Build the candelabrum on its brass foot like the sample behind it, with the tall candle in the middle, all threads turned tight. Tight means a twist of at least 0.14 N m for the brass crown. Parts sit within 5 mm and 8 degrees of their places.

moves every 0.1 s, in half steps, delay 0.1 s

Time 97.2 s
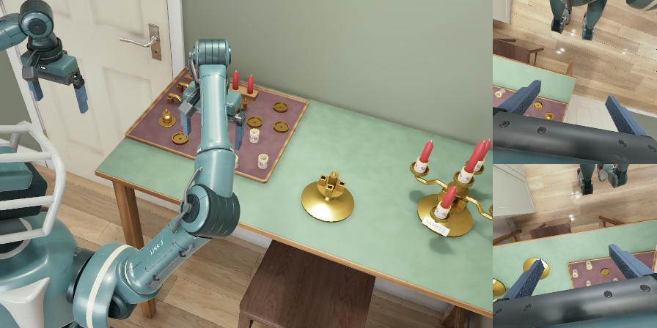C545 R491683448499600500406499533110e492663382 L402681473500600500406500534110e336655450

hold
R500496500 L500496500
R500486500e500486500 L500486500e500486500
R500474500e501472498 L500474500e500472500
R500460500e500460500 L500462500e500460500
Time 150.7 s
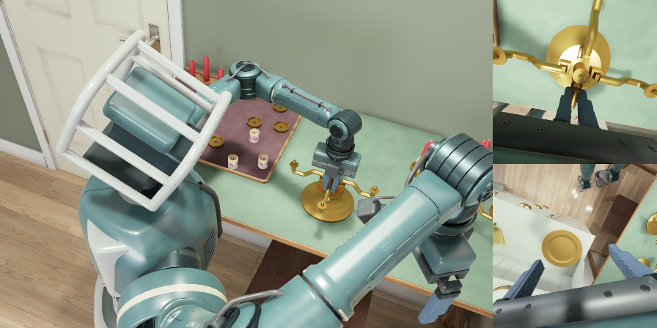C545 R562644339500600501480499598110e506625304 L566736462500600498592499461011e509687512

hold
L500502500500500500513
hold
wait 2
L500496500
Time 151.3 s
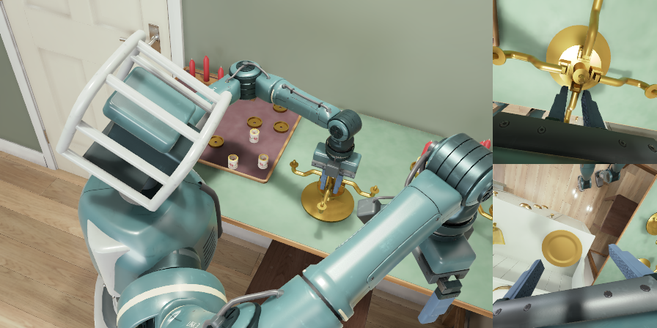C545 R562644339500600501480499598110e506625304 L566736462500600498592499461024e509687512

L500486500
L499470502
L491446508500496500500
L476428519500488500524
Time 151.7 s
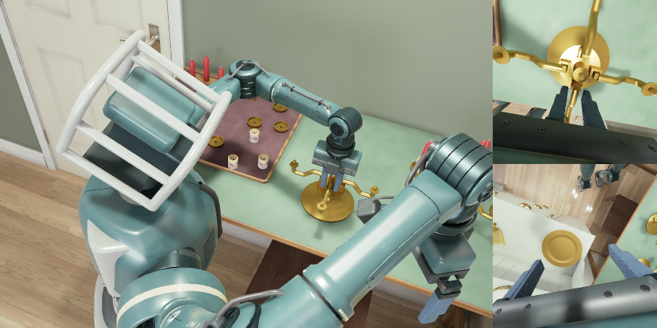C545 R562644339500600501480499598110e506625304 L566733462500600498592499461024e509686512

L453432536500476500500
L433450553500466500500
L421472563500462500500e419486554
L416488565500462500500
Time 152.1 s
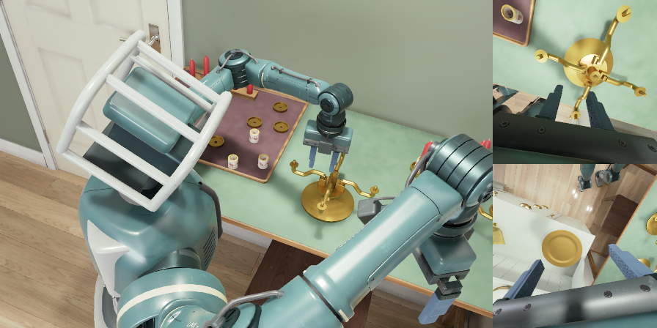C545 R562644339500600501480499598110e506625304 L557721469501600498597499476045e501681518

L415500564499462502500
L414506565500462503500
L416510565500462503500
L416514565502462501500
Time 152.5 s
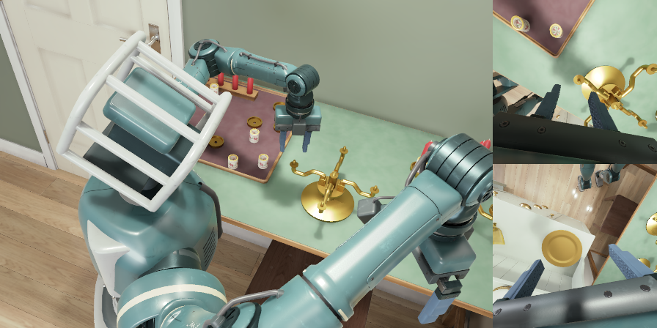C545 R562644339500600501480499598110e506625304 L540719482502600498600499503048e480682528

L416516565500462500500
L416518565500462500500
L416518565502462501500
L416518565500462503500
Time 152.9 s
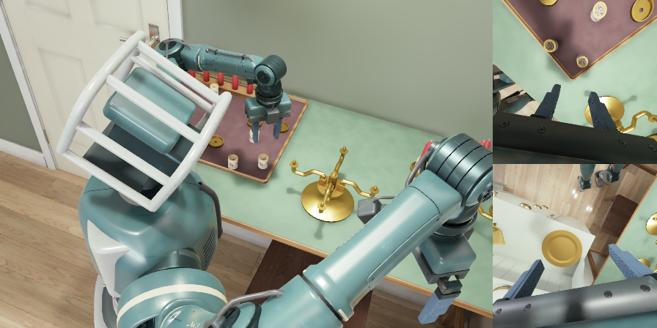C545 R562644339500600501480499598110e506625304 L522723496502600499595498530048e456685532

L416516565499462502500
L415516564500462500500
L416516562502462501500e394514463
L418518564502460501500e402518457
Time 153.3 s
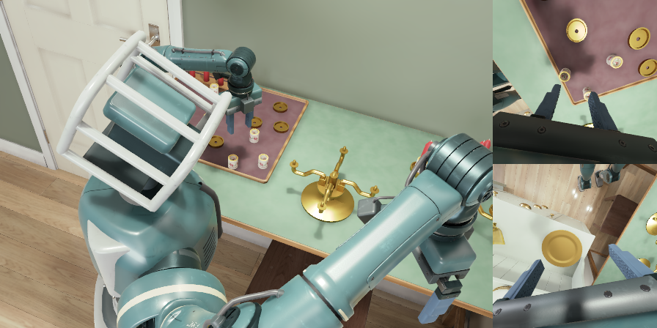C545 R562644339500600501480499598110e506625304 L507726508502600499585499553048e432687528

L416518565502462501500
L416516565500462500500
L416516565499462502500
L418516564500462503500
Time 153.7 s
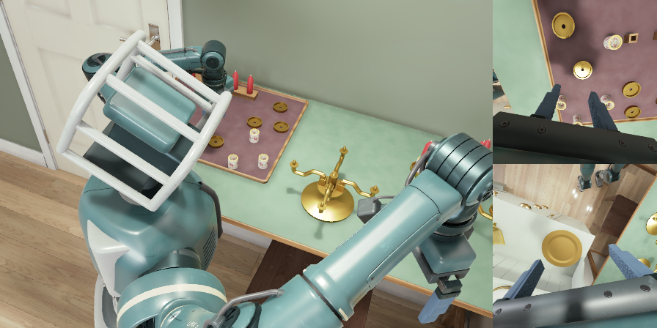C545 R562644339500600501480499598110e506625304 L489729521502600500567499574048e412690517

L418518564502462501500e443486450
L416518565502462501500
L415516564502462501500
L418518564500462500500
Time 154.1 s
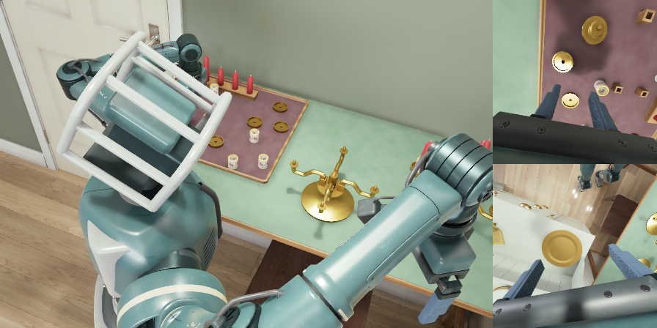C545 R562644339500600501480499598110e506625304 L469733536501600500541499591048e400688507

L422522562500464500500
L431526554502466501500
L451526537502474501500e491508486
L473524519502484501500e497510495
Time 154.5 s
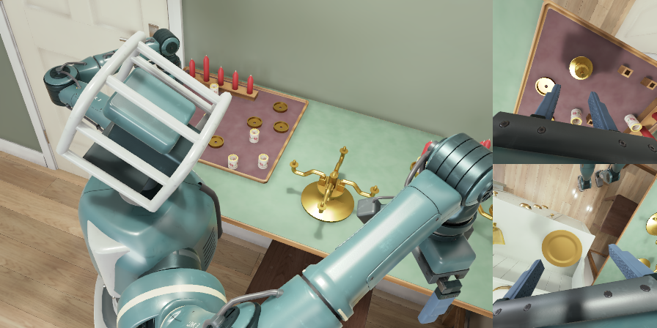C545 R562644339500600501480499598110e506625304 L453738548501600500516500599048e394688500

L491514508
L497506503500498500500
hold
hold
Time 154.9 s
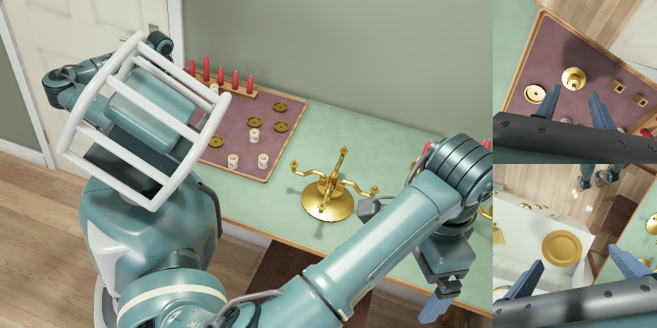C545 R562644339500600501480499598110e506625304 L449741551501600501508499600048e394689499

L501506498
L501516498
L500532497
L498546499
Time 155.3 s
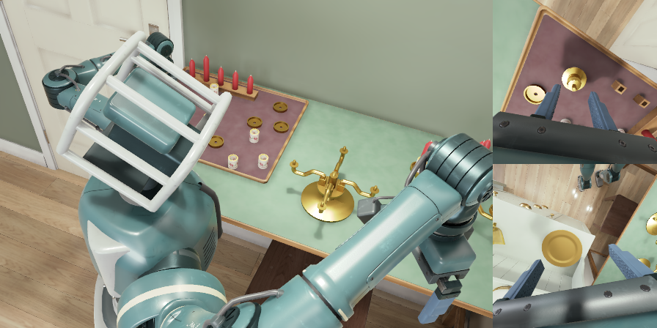C545 R562644339500600501480499598110e506625304 L449743551501600500508499600048e394689499

L500552500
L500552500
L500540500e503512503
L500524500e503510503
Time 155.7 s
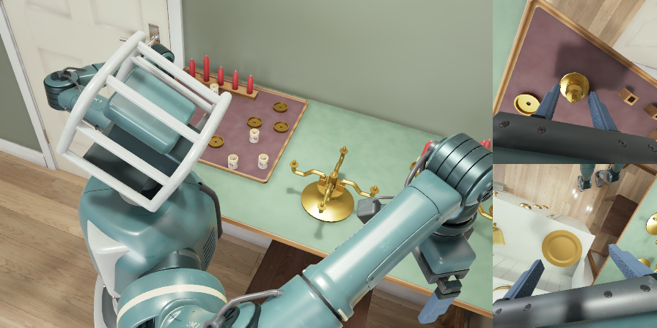C545 R562644339500600501480499598110e506625304 L449752551501600500508500600048e394691499

L500510500e500506500
Le502502501
hold
L500500500500500500460
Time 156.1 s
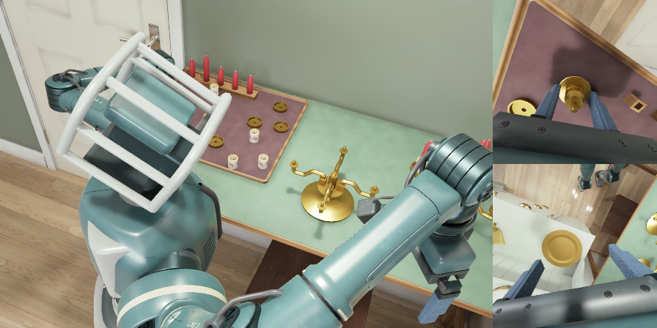C545 R562644339500600501480499598110e506625304 L449756551501600500508500600048e394692499

L500500500500500500460
L500500500500500500460
L500500500500500500463
hold
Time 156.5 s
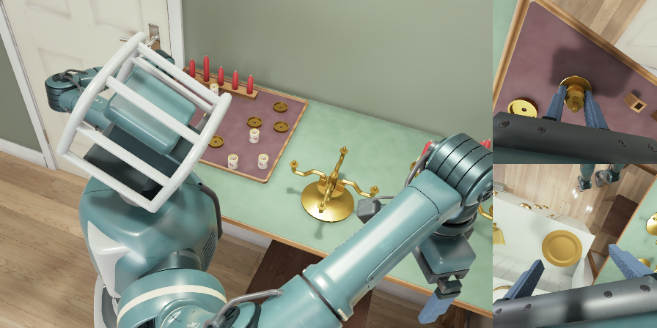C545 R562644339500600501480499598110e506625304 L449756551501600500508499600029e394692499

hold
L500498500
L501486498
L508472494500498500500
L530456481500490500500
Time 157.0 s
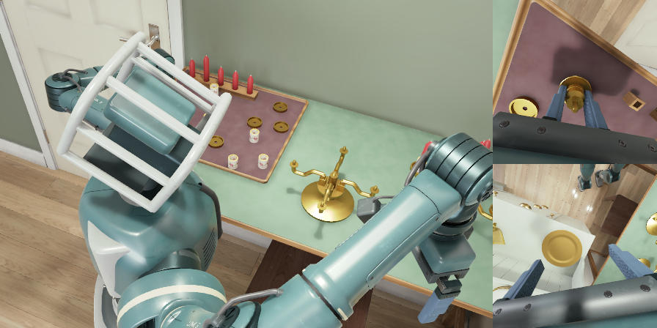C545 R562644339500600501480499598110e506625304 L450754551501600500508500600029e394692499

L554448465500480500500
L573452450500470500500e517496523
Re500498497 L583460442500464500500e528502532
L588466442500462500500e540504543
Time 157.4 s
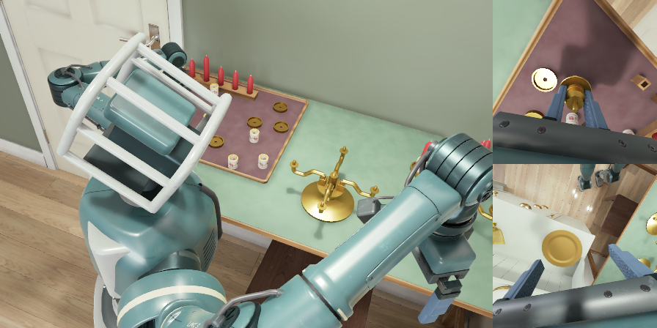C545 R562644339500600501480499598110e506625305 L461745543501600501492499600029e396690502

L590468440500460500500
L590472440500460500500
L587470440500460500500
L588470442498460499500
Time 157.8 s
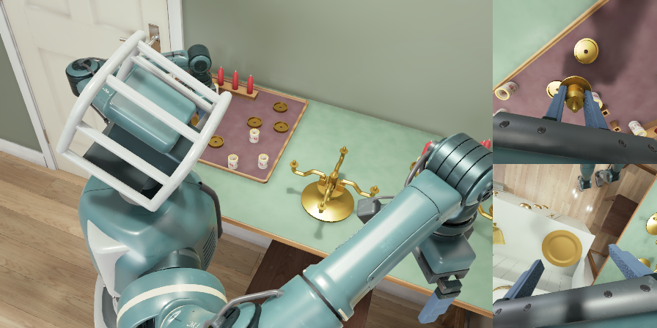C545 R562644339500600501480499598110e506625304 L480739530500600501465499594029e405689512

L590470440498460499500
L590470440498460499500
L590470440500460500500
L587470440500460500500
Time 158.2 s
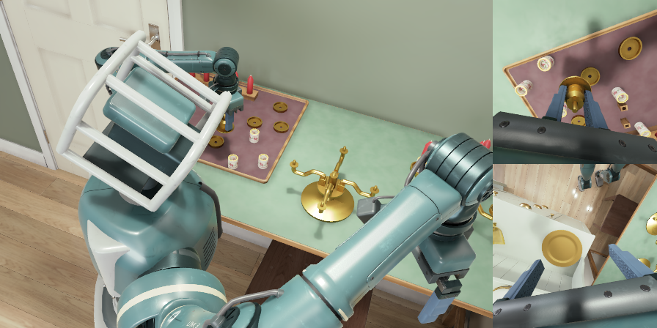C545 R562644339500600501480499598110e506625304 L499732518500600500440500580029e421688523

L588470442500460500500
L590470440498458499500
L590470440498458499500
L588470439501460498500
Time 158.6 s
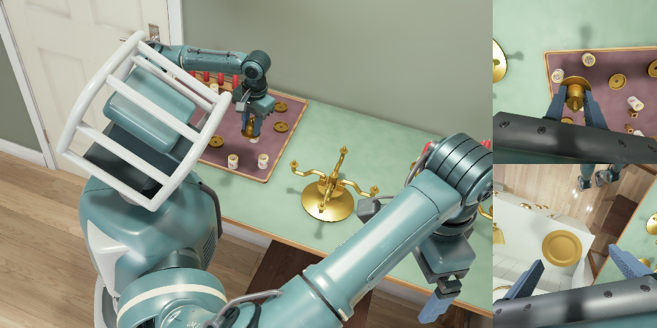C545 R562644339500600501480499598110e506625304 L517726506500600500420500559029e445686531

L588470439501460498500e617480494
L590470440500460500500
L590470440498460499500
L588472439498460499500
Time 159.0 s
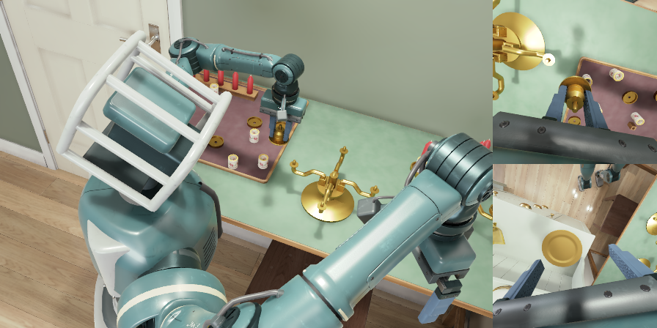C545 R562644339500600501480499598110e506625304 L536720493499600500406499534029e469683531

L588470439500460497500
L588468442501460498500
L588470442501462498500
L584472443500464497500
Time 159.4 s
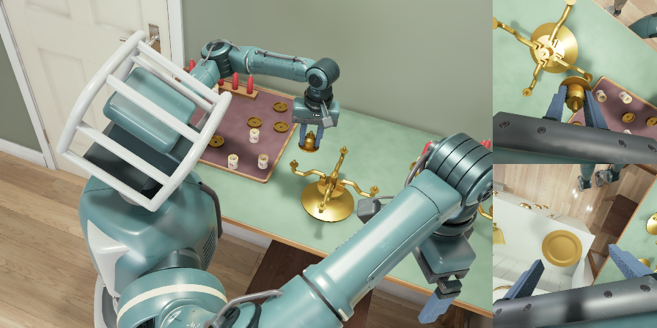C545 R562644339500600501480499598110e506625304 L554714481500600500400500506029e491679523

L576474447500466497500e570472444
L557480462500474497500
L538486475500482497500
L516494490
